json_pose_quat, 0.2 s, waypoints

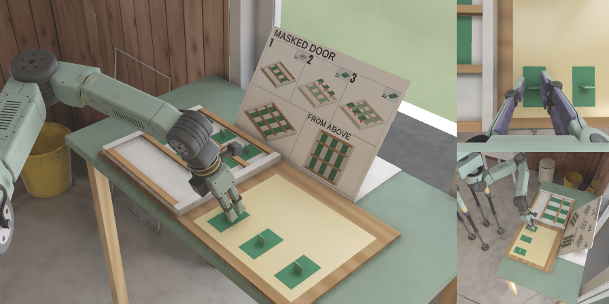R 720 11 40, 37 6 -93, 20 -98 2, 29. Camera 273 -821 854, 39 72 -58, 88 -48 -1
{"arm": {"position": [0.720, 0.011, 0.040], "rotation": [0.012, -0.976, -0.102, -0.191], "gripper": 0.029}}

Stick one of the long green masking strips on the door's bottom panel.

{"arm": {"position": [0.720, 0.011, 0.037], "rotation": [0.016, -0.981, -0.106, -0.160], "gripper": 0.034}}
